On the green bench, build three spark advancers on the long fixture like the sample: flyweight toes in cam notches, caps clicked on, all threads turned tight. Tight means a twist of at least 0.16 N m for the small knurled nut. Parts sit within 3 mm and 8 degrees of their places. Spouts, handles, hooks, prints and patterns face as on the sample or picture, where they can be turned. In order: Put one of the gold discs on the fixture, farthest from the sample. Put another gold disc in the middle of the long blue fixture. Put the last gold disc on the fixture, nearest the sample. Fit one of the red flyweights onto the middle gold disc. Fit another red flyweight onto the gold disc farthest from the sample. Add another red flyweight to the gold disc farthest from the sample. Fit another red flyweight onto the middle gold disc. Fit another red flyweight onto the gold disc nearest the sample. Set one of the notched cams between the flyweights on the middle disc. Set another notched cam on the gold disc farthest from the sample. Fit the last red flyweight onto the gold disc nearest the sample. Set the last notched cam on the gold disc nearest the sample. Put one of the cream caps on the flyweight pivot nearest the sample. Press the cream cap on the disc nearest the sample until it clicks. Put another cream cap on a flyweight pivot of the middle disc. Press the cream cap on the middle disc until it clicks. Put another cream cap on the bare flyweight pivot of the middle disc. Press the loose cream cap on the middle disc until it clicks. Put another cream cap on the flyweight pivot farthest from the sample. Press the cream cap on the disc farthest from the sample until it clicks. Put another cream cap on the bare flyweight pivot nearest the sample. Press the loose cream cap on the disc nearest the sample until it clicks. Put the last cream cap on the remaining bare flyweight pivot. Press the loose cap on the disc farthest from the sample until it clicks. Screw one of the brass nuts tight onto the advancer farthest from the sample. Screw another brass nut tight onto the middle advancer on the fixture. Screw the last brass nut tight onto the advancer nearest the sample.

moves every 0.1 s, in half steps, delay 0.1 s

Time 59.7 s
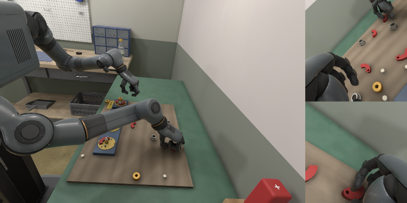C530 R531624368503600499599497485008t518529607i525563609m506544575r487540567e432569319 L478600438500600500403500524012t517474607i526434609m506456574r487459566e375577478

R500508502t500502500i500496500
Rt500503500i500496500
Ri500495500
R500502498t500503500i500498500
Rt500500499i500499499m500500499
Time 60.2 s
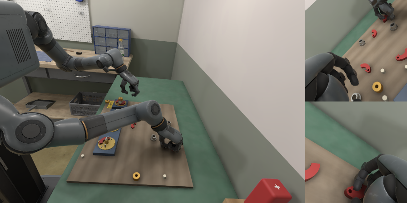C530 R531625368503600499599497485003t517531608i525558609m506544575r487540567e432569319 L478600438500600500403500524012t517474607i526434609m506456574r487459566e375577478

Rt501503498i500497497m500500497r500500498
Rr500500497
Rt500504499i499496498m500500497
Rm500500497r500500497
R498500500m500500497r500500497
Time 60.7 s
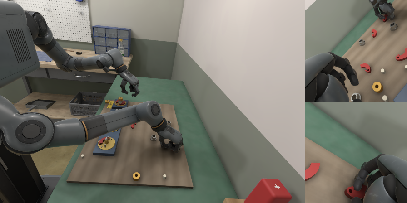C530 R531626368503600499599497485003t517532607i525558608m506544571r487540564e432569319 L478600438500600500403500524012t517474607i526434609m506456574r487459566e375577478

R494492499500496500500m500500497r500500497
R482482498500488500500t501504499i500495498m500500497r500500497
R452468492500470500500e477516428
R419458484500448500500m500500497r500501497e461518391
R392448479500430500500e448508371
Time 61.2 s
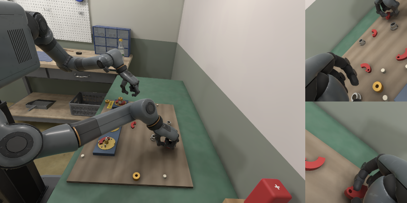C530 R524621367503600500600497501002t517532607i525557609m506544567r487540559e429571311 L478601439500600499403500524012t517474607i526434609m506456574r487459566e375577478

R374444477502420500500e445488367
R365462478501414502500m500501498r500501499
R365486480499412504500
R367498481499414504500
R372502482501416502500
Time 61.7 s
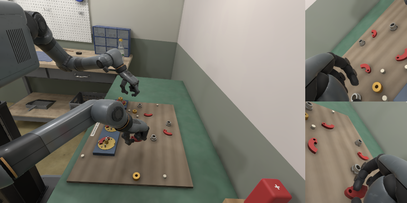C530 R489612361503600501571497570003t517532607i525557609m506545564r487542557e414567278 L478600438500600500403500524012t517474607i526434609m506456574r487459566e375577478

R392508485501430502500
R419514488501448504500
R452516492501470504500
R482514498501486502500
R496510501
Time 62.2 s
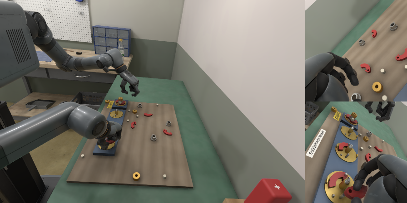C530 R467615358500600503530497595003t517532607i525557609m506545564r487542557e407556264 L478600438500600500403500524012t517474607i526434609m506456574r487459566e375577478

hold
hold
hold
R502500500500502500500
R502504500504504499500
R502506499507504498500
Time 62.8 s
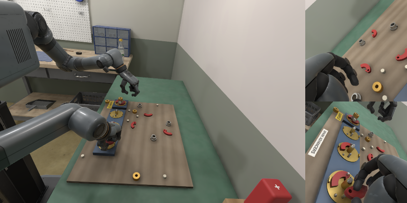C530 R467616359500600504530497595003t517532607i525557609m506545564r487542557e407556264 L478600438500600500403500524012t517474607i526434609m506456574r487459566e375577478

R500506498
R498506500
R500508502
R500508500
R500508500
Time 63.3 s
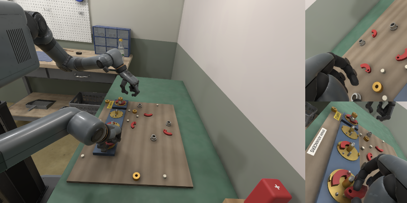C530 R467618359501600506531494595003t517532607i525557609m506545564r487542557e405557264 L478600438500600500403500524012t517474607i526434609m506456574r487459566e375577478

R500506500
hold
hold
Rt501503499i500496498r500501500
R500500500t500501500i500498500
Rt500499500i500501500r500499500
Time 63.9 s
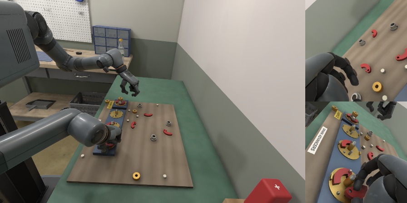C530 R467619359501600506531494595003t517532607i525557609m506545564r486542557e405558264 L478601438500600500403500524012t517474607i526434609m506456574r487459566e375577478

Rr500499500
R500498500t500498500i500502500
R500496500t500498500i500503500
R500490500t500498500
R502484500500504500500t501500500i500503500m500499505r500499504
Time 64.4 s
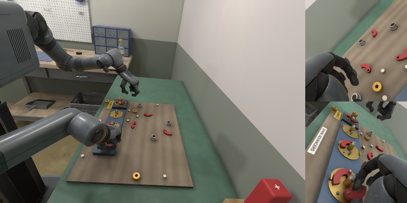C530 R467618359501600506531494595007t517529607i525560609m506545564r487542557e405558264 L478601438500600500403500524012t517474607i526434609m506456574r487459566e375577478

R516488504498526501500t500501500m500498507r500499505
R529496507495550503500m500499507r500499507
R537502509493566502500m500500506r500500506
R541506508491568502500m500501504r500500504
R528516503496544501500r500500502
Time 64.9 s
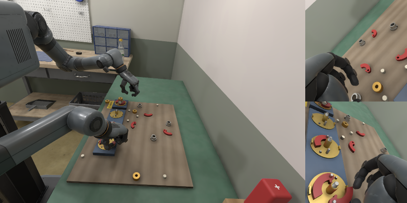C530 R474617360500600502565498576007t517530607i525563609m506543573r487540565e403565268 L478600438500600500403500524012t517474607i526434609m506456574r487459566e375577478

R510524500r500500501
R500518500m500500501
R495506503
R484500506
R477498509
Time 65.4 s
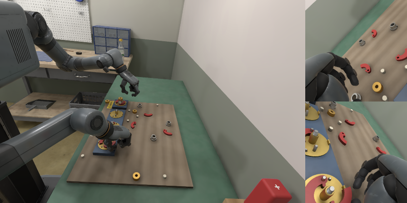C530 R476620360500600501574499567007t517530607i525563609m506544575r487540566e402571273 L478600438500600500403500524012t517474607i526434609m506456574r487459566e375577478

R484498506
R493498502
hold
hold
R502492500t500497501i500503500
R507482504500502500500t500494501i500506500
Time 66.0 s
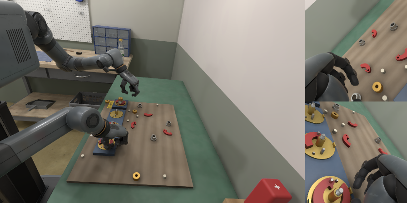C530 R473620362500600501574499567007t517530607i525563609m506544575r487540566e400572273 L478600438500600500403500524012t517474607i526434609m506456574r487459566e375577478

R527478515500510500500
R552480530500518500500
R580488543500524500500
R600496554500530498500
R611500559500534498500
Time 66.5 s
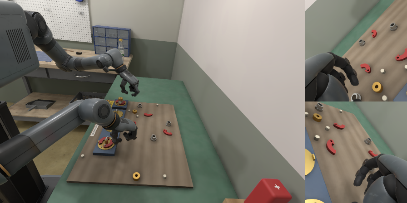C530 R484615367500600501582499558015t517524608i526568609m506544575r487540566e409574282 L478600438500600500403500524012t517474607i526434609m506456574r487459566e375577478

R612500561500536498500
R611500561499536496500
R609502560499536496500e565472611
R600512554501532496500
R585524546501526496500
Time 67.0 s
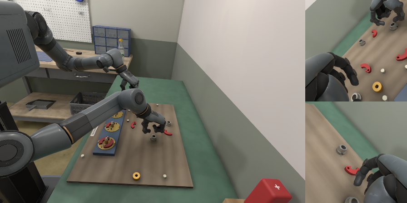C530 R515616383501600500596499528015t517524608i526568609m506544575r487540566e428573311 L478600438500600500403500524012t517474607i526434609m506456574r487459566e375577478

R554526530501518496500
R526516513
R508508502500504498500
R502502499
hold
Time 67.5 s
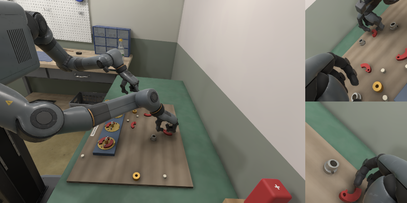C530 R528620390502600500599498514015t517524608i526568609m506544575r487540566e434566327 L478601438500600500403500524012t517474607i526434609m506456574r487459566e375577478

hold
R500510500t501503500i500497500
R500520500t500506500i499495500
R500522500i499495500
R500518500i500495500
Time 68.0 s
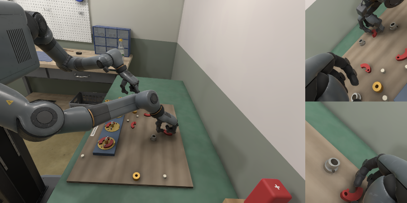C530 R528623390502600500599498514011t517527608i526566609m506544575r487540566e434567328 L478601438500600500403500524012t517474607i526434609m506456574r487459566e375577478

R500512500i499495500
R500508500t500501499i499495499
Rt500501500i499494500
Rt500502500i499495500
Rt500499500i500500499
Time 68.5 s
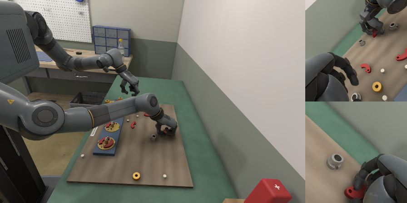C530 R528625390503600501599497514004t517531607i525558609m506544575r487540566e433567329 L478600438500600500403500524012t517474607i526434609m506456574r487459566e375577478

Rt501501499i500498498m500500499r500500499
Rt501503498i500497497m500500497r500500497
hold
R500500500t501505499i500496498m500500497r500500497
R500492500m500500497r500500497
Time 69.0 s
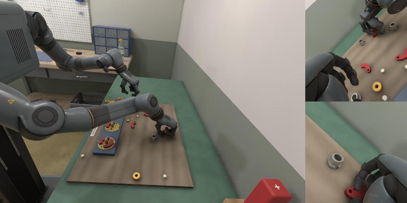C530 R528626390502600501599497514003t517531606i525557608m506544572r487540564e433567329 L478600438500600500403500524012t517474607i526434609m506456574r487459566e375577478

R498482500500498500500m500500497r500500497
R484466498500492500500i500495498m500500497r500500497
R466456496500482500500
R436454490500466500500m500500497r500501497e485522422
R408460487500452500500e475524403
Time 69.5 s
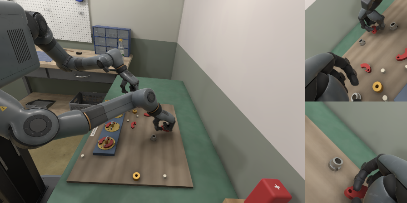C530 R523618390503600501597497524002t517532607i525557609m506544568r487541559e432569323 L478601438500600499403500524012t517474607i526434609m506456574r487459566e375577478

R390478487500442502500m500500497r500501498e465520402
R384492487501438502500e463512408
R381500489501436504500
R381502489499436504500m500501499r500501499
R383500489500438502500
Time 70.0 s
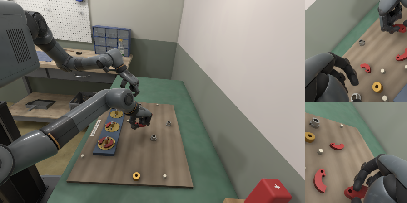C530 R492614387502600502570498571002t517532607i525557609m506544564r487542557e423573298 L478600438500600500403500524012t517474607i526434609m506456574r487459566e375577478

R387500488501440502500
R406502489501450504500
R430502493499462504500
R461506498500478502500
R485510500500492502500
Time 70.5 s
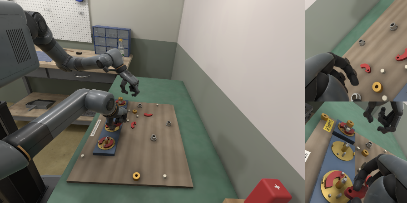C530 R467614385500600502532498595003t517532607i525557609m506545564r486543556e417569283 L478600438500600500403500524012t517474607i526434609m506456574r487459566e375577478

R496508499500498502500
hold
hold
R502500500
R502504500504498501500
R500506500508498500500
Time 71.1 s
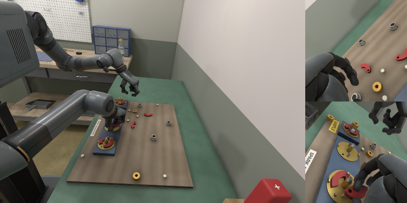C530 R467615384500600502530498595003t517532607i525557609m506545564r486543556e417569282 L478600438500600500403500524012t517474607i526434609m506456574r487459566e375577478

R500506500
R500506500
R500508502
R500508502
R500508500
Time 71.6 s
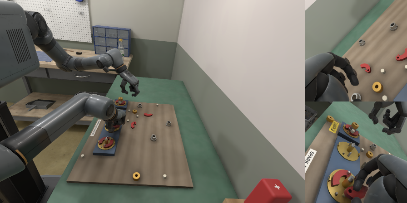C530 R467617385500600506529495596003t517532607i525557609m506545564r486543556e416570282 L478600438500600500403500524012t517474607i526434609m506456574r487459566e375577478

R499508498
hold
hold
hold
R500500500t500502500i500497499
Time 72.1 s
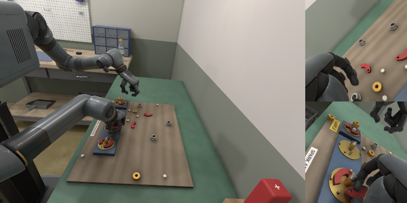C530 R467619385500600506529495596003t517532607i525557609m506545564r486543556e415570282 L478600438500600500403500524012t517474607i526434609m506456574r487459566e375577478

Rt500501500i500499500
R500500500t500499500i500501500
Rt500498500i500502500
R500498500t500497499i500503499
R500496500t500497500
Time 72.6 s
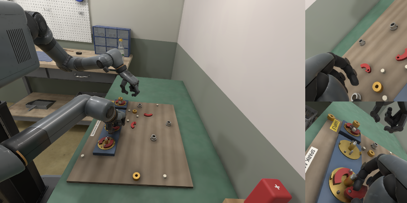C530 R467619385499600506529495596005t517530607i525558609m506545564r486543556e415570282 L478600438500600500403500524012t517474607i526434609m506456574r487459566e375577478

R500490500t500499500i500504500m500499504r500499503
R502484500500504500500t500501500m500499507r500498506
R516488502498526501500t500502500m500499507r500498508
R530496505494552500500m500500506r500499506
R539502510494568500500m500500504r500500504
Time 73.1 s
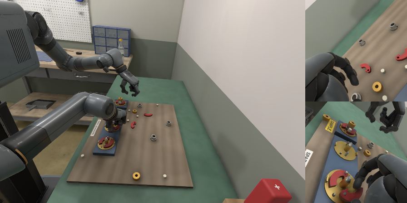C530 R468616385499600505537496593007t517529607i525563609m506544570r487541562e415571283 L478600438500600500403500524012t517474607i526434609m506456574r487459566e375577478

R541506510494570500500m500500503
R527514507496546499500r500500502
R510522500
R500518498498502500500
R494508500
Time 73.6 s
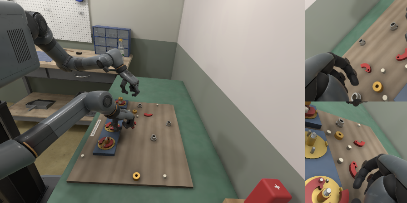C530 R476619386500600501574500567007t517530607i525563609m506544574r487540567e411580293 L478601439500600500403500524012t517474607i526434609m506456574r487459566e375577478

R484500506
R477498509
R484498506
Rt501500501
hold
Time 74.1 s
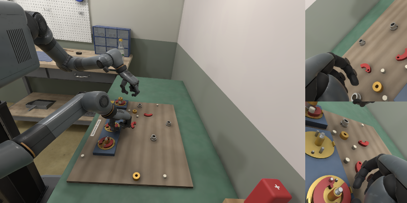C530 R473620388500600500574500567007t517530607i525563609m506544575r487540567e409581293 L478601438500600500403500524012t517474607i526434609m506456574r487459566e375577478

hold
R501490502t500494501i501506500 L500500508
R504482507 L497500522
R519480523500498500500t500495500 L495500552
R538482545500496498500t500498499 L494500581
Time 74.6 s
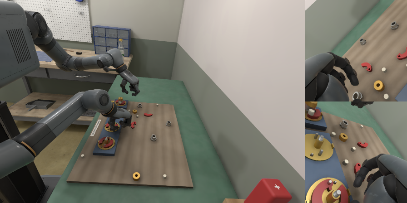C530 R473618388500600500574500567013t517526608i526567609m506544575r487540567e410580294 L478600440500600500403500524012t517474607i526434609m506456574r487459566e374576479

R559488570500494498500 L495500596
R575496589502492499500 L496502592
R581498597502490499500 L497502563
R581500595502492499500 L498500532
R572512584502492499500
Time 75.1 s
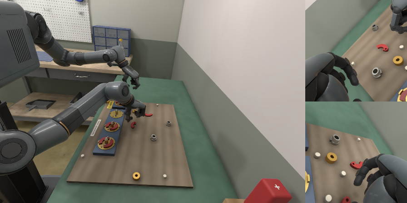C530 R490616408500600501569499572016t517524607i526569609m506544575r487540567e426575313 L477601462500600499403500524012t517474607i526434609m506456574r487459566e367571484

R561522571503494497500
R540522547503496497500
R519518523
R507510506
hold
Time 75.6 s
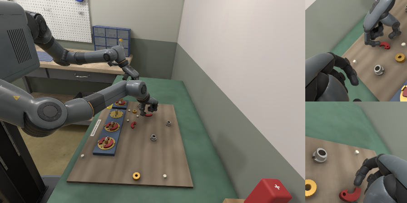C530 R504620424501600502566498575016t517524607i526569609m506544575r487540567e433566333 L477601464500600499403500524012t517474607i526434609m506456574r487459566e367571485

R500500498
hold
R500502500t500503500i500497500 L500500502
R500510500t500505500i500495500
R500518500i500495500
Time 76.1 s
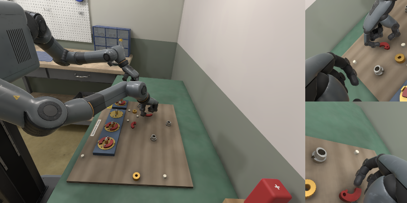C530 R504621424502600502566497575015t517525607i526568609m506544575r487540567e433566333 L477601463500600500403500524012t517474607i526434609m506456574r487459566e367571485

R500520500i500495500
R500518500i500495500
R500514500t500501500i500495500
R500508500t500502500i500495500
Rt500503500i500495500
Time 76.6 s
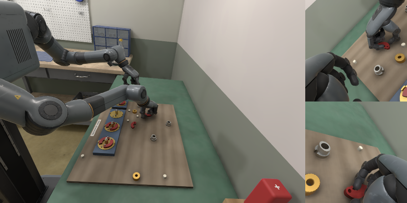C530 R504625424502600502566497575006t518529608i525560609m506544575r487540567e432567335 L477601463500600500403500524012t517474607i526434609m506456574r487459566e367571485

R500502500t500503500i500495499
Rt500500499i500498499
Rt501502499i500497498m500500498r500500498
Rt501504498i500496497m500500497r500500497
Rm500500497
R500500500t501505499i500495498m500500497r500500497
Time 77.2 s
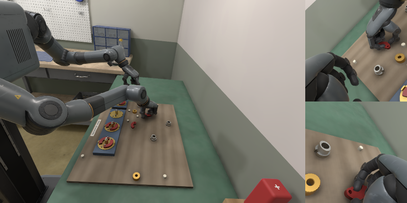C530 R504625424502600502566497575003t517530607i525556609m506544573r487540565e432567335 L476601464500600500403500524012t517474607i526434609m506456574r487459566e367571485

R500492500t500505499m500500497r500500497
R498480500
R485466494500494500500m500500497r500500497
R462456486500488500500e504506451
R430448474500480500500t501504499m500500497r500500497e498514425
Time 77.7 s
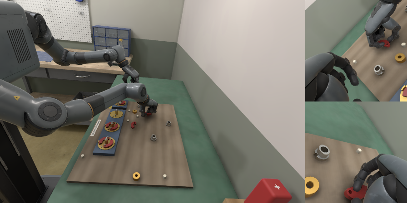C530 R503621424502600502564497576003t517531607i525557610m506544569r487540561e432567332 L477601464500600499403500524012t517474607i526434609m506456574r487459566e367571485

R400446463500470500500
R383466456500466502500m500500497r500501498
R383490458500464502500
R402508465500470502500
R426516475499478504500m500501499r500501499
